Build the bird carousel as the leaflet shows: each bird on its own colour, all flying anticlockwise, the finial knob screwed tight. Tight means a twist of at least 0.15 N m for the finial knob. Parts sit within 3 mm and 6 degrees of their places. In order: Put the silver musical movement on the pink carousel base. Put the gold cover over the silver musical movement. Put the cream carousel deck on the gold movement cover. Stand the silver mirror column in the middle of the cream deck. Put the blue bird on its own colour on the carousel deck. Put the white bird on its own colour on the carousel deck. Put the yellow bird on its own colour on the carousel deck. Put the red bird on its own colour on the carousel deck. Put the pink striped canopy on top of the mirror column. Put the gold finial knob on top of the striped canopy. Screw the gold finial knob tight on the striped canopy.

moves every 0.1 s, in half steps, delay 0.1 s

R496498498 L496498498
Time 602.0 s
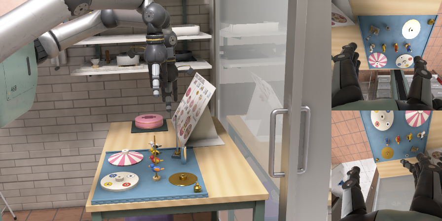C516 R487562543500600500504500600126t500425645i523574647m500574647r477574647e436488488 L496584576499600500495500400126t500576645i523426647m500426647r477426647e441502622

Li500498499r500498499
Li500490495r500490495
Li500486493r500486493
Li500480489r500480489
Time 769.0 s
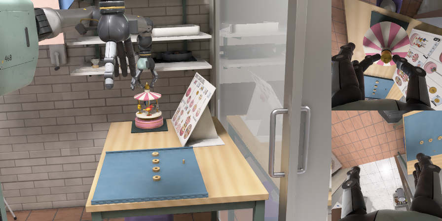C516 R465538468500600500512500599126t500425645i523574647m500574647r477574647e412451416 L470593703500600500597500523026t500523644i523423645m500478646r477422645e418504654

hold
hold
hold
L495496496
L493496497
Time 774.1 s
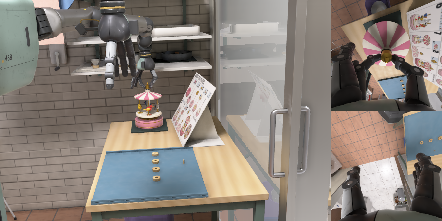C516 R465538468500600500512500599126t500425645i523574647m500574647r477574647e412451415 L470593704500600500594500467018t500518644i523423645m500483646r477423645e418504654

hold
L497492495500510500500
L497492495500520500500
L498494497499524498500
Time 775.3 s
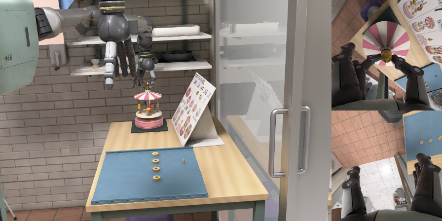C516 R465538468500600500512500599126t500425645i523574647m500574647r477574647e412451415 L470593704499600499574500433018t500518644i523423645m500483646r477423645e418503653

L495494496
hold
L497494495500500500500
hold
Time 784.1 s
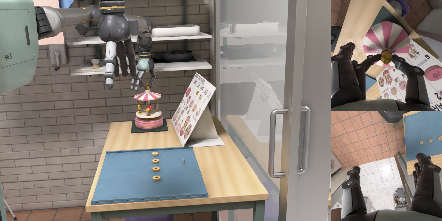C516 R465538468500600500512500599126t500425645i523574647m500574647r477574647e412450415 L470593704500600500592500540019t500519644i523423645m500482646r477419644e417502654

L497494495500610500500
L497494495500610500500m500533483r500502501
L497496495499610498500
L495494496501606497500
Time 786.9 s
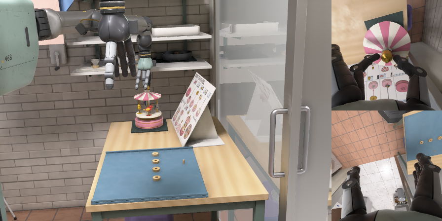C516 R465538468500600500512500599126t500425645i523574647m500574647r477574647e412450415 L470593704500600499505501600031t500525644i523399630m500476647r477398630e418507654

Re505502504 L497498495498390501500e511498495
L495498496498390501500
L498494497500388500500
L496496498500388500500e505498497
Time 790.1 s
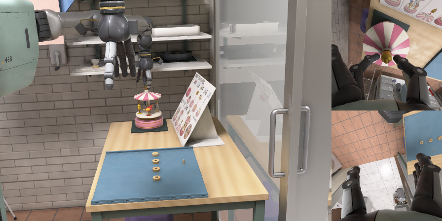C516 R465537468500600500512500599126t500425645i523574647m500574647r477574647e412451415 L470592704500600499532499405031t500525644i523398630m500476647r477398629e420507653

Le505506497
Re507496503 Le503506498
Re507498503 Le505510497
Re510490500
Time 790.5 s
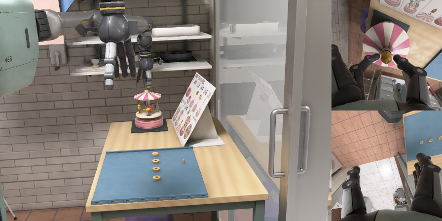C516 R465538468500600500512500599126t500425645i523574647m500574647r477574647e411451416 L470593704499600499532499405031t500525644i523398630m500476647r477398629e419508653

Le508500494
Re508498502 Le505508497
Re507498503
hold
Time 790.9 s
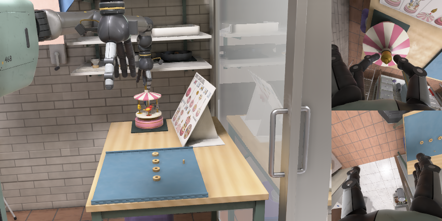C516 R465538468500600500512500599126t500425645i523574647m500574647r477574647e412451416 L470593704500600499532499405031t500525644i523398630m500476647r477398629e420507653

hold
L495500496502506499500t500499501m500502500
L495496496502518499500t500496501m500506500
L495496496500554500500
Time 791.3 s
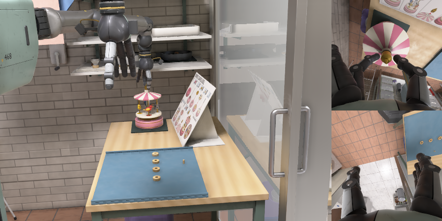C516 R465538468500600500512500599126t500425645i523574647m500574647r477574647e412451415 L470593704500600500529500404030t500525645i523398630m500477647r477398629e418506654

L498496497499590498500t500495500m500505500
L499498496499606498500t500492498i500501501m500512496r500501501
L497498495502610499500t500484494i500506505m500525489r500504503
L497496495502612499500t500480491m500531484r500507506
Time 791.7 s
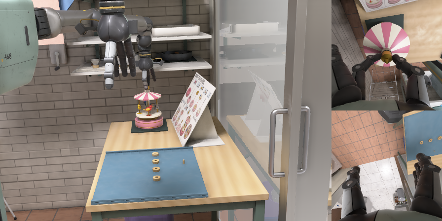C516 R465538468500600500512500599126t500425645i523574647m500574647r477574647e412451415 L470593704500600499464499407021t500521645i523398630m500482647r477398630e418506654

L495496496500612500500t500483492i500506505m500526487r500506505e507490495
L496496498500610500500t500483493i500506505m500525488r500506505
L497494495502610499500t500484494i500507505m500525489r500506505
L497496495502610499500i500507505r500506504
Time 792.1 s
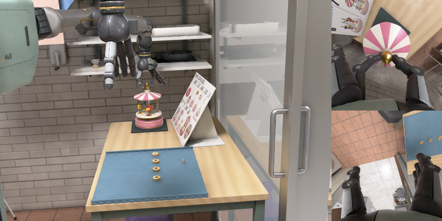C516 R465538468500600500512500599126t500425645i523574647m500574647r477574647e412451415 L470593704500600499406500465019t500519644i523405636m500482646r477405636e417504654

L495496496500610500500
L496496498500612500500i500505503r500504502
L498496497500610500500r500505503
L498496497502610499500i500503502r500506503e505504497
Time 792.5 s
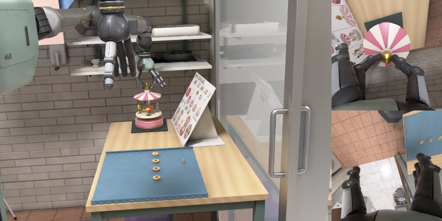C516 R465538468500600500512500599126t500425645i523574647m500574647r477574647e412451415 L470593704500600499411500545019t500520644i523413641m500482646r477412640e418503654

L497496495502612499500i500504502m500524489r500506503
L493496497500610500500
L495494496500610500500t500485494i500502501r500505502
L498496497500610500500i500502501r500505502e512506497
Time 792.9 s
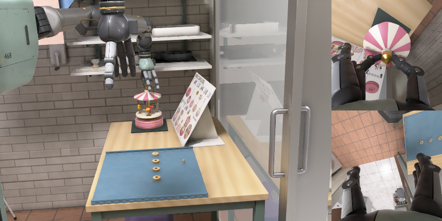C516 R465538468500600500512500599126t500425645i523574647m500574647r477574647e412450415 L470593704500600500474500597019t500520644i523417643m500482646r477418643e417503654

L498496497500610500500i500502501
L497494495500610500500
L497496495501610497500
L495496496501610497500e506506498
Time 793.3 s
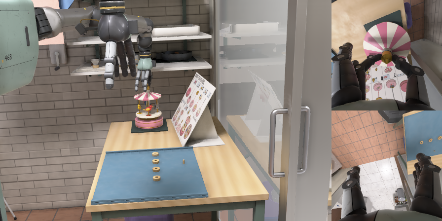C516 R466538468500600500512500599126t500425645i523574647m500574647r477574647e412451415 L470593704500600500562500578019t500520644i523419644m500482646r477422645e417503654

Re505498504 L495496496500612500500
L493500497500614500500
L497494495500612500500
L498494497502612499500t500483493i500502500m500526488
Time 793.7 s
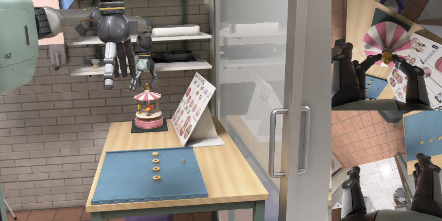C516 R465538468500600500512500599126t500425645i523574647m500574647r477574647e412451415 L470593704500600499599500517019t500520644i523419644m500483646r477422645e418504654

L498496497502610499500t500482493
L495496496500610500500i500502501
L495494496500606500500i500502501
L498494497500582500500
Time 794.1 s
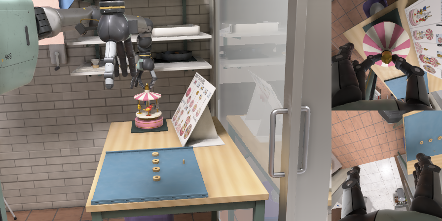C516 R465538468500600500512500599126t500425645i523574647m500574647r477574647e412450415 L470593704500600499572500431019t500520644i523421645m500483646r477422645e418503654

L498496497500550500500
L497496495501524497500
L495494496
L493494497500500500500
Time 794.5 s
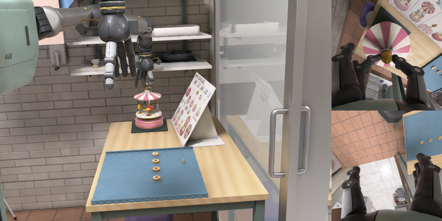C516 R465538468500600500512500599126t500425645i523574647m500574647r477574647e412451415 L470593703500600499554499416019t500519644i523422645m500483646r477422645e416502654

hold
hold
Lt500483494m500525489
hold
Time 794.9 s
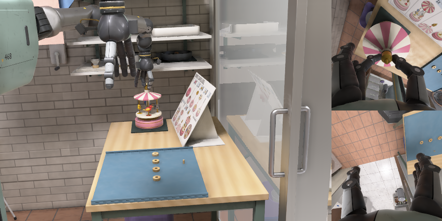C516 R465538468500600500512500599126t500425645i523574647m500574647r477574647e412451415 L470593704500600499554500416019t500520644i523422645m500483646r477422645e417502654

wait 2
L497494495t500485494m500523490
Lt500487495m500521491
Lm500520492
Lt500488495m500519492
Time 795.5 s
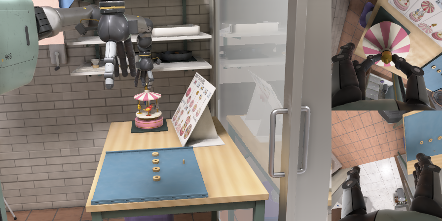C516 R465538468500600500512500599126t500425645i523574647m500574647r477574647e412451415 L470593703500600499554500416020t500520645i523422645m500482647r477422645e417502654

L496494498t500480491i500497499m500531485r500497499
Lt500470484m500543472
Lt500469483i500499499m500545470r500499500
Lt500469483i500501500r500501501
Li500502501m500545470r500502501
hold
L497492495
hold
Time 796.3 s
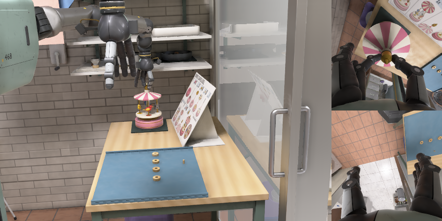C516 R465538468500600500512500599126t500425645i523574647m500574647r477574647e412451415 L470593704500600499554500416018t500519644i523422645m500483646r477422645e417502654

hold
L497492495
L497490495
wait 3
Lt500484493m500526488
L497494495500494500500t500501500m500501500
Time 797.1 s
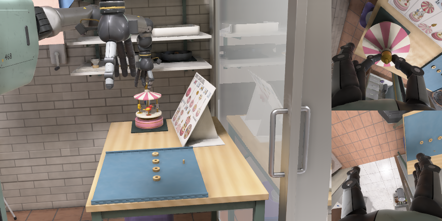C516 R465538468500600500512500599126t500425645i523574647m500574647r477574647e412451415 L470593704500600499554500416018t500519644i523422645m500483646r477422645e417502654

L497494495500482500500m500499500
L495492496500464500500
L493494497500432500500t500500499
L495496496500404500500m500501499
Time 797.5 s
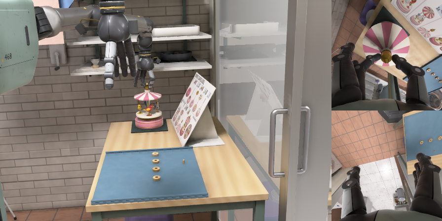C516 R465538468500600500512500599126t500425645i523574647m500574647r477574647e412450415 L470592703500600499571500430024t500521645i523422645m500479647r477422645e418503654

L496498498500394500500t500504500m500498500
L496498498500392500500t500504500m500497499
L498498497500392500500t500504500
L495496496500400500500t500502500i500492496m500498500r500492496
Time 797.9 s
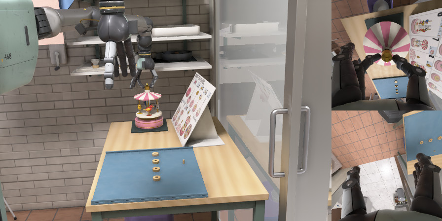C516 R465538468500600500512500599126t500425645i523574647m500574647r477574647e412450415 L470592703500600499600500501028t500524644i523422645m500478646r477422645e418505654

L495496496500436500500i500486492r500486492
L495496496500478500500t500500501i500486492r500486492
Li500487491r500487491
Li500488491r500488491
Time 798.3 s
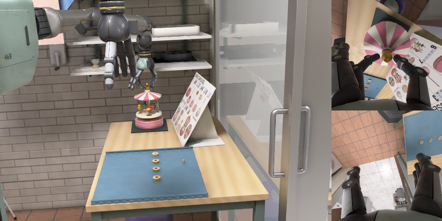C516 R465538468500600500512500599126t500425645i523574647m500574647r477574647e412451415 L470592703500600499592500539031t500525645i523409638m500476647r477409638e418505654

L498498497i500491493
Li500494495r500494495
Lt500496500i500497497m500504500
Lt500493500m500507500
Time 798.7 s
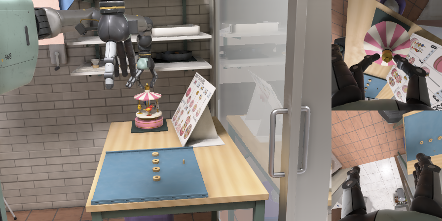C516 R465538468500600500512500599126t500425645i523574647m500574647r477574647e412451415 L470593703500600499592500539031t500525645i523399630m500476647r477398630e418505654

Lt500490500i500499499m500510500
Lt500494500
Lt500489495i500502502m500517492r500503502
Lt500478488i500505504m500534480r500506505
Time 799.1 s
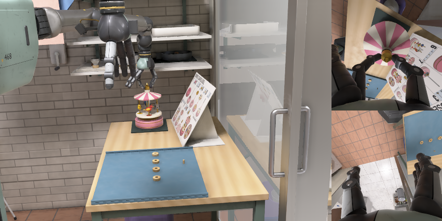C516 R465538468500600500512500599126t500425645i523574647m500574647r477574647e412450415 L470592703500600499592500539022t500520646i523397629m500481648r477398629e418505654

Lt500469482i500506505m500544469r500506505
Li500506505m500543472r500506505
Lt500468483i500506505m500544471r500506505
Lt500469483i500507505r500507505
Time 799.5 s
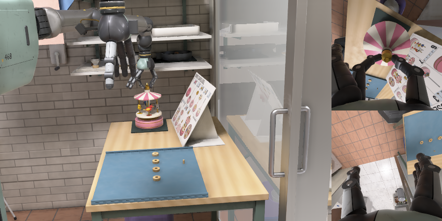C516 R465538468500600500512500599126t500425645i523574647m500574647r477574647e412450415 L470593703500600499592501539018t500519644i523404634m500483646r477405635e418505654

Li500507504r500507504
Li500507504r500507504
Li500507504r500507504
Li500507504r500507504
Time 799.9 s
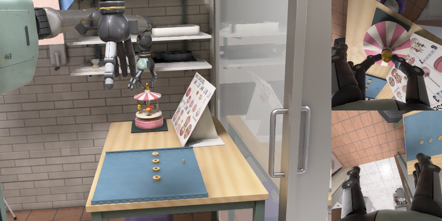C516 R465538468500600500512500599126t500425645i523574647m500574647r477574647e412450415 L470593703500600499592501539018t500519644i523412640m500483646r477413640e418505654

Li500507504r500507504
L496496498i500506503
Li500505503r500503501
hold
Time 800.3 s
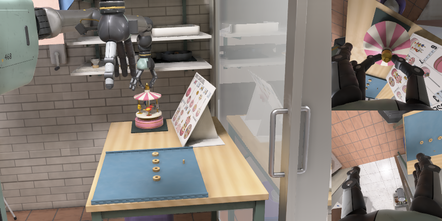C516 R465538468500600500512500599126t500425645i523574647m500574647r477574647e412450415 L470593704500600499592501539018t500519644i523420644m500483646r477420644e418505654

hold
L496498498500510500500r500501500
L496498498500518500500
L495496496502518499500
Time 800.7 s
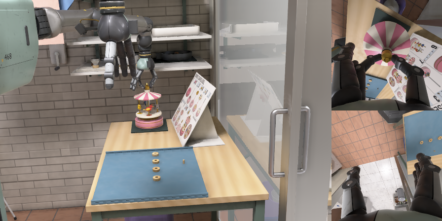C516 R465538468500600500512500599126t500425645i523574647m500574647r477574647e412450415 L470593704500600499595501532018t500519644i523422645m500483646r477422645e419505653

L495496496502514499500
L496496498500510500500
L496496498500504500500
hold
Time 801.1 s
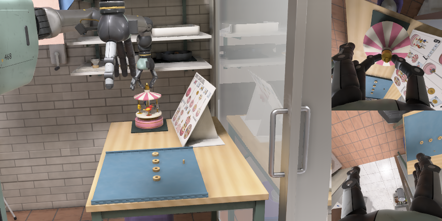C516 R465538468500600500512500599126t500425645i523574647m500574647r477574647e412450415 L470593704499600499597501525018t500519644i523422645m500483646r477422645e419505653

hold
L498496497500510500500
L496496498500520500500
L496496498502522499500
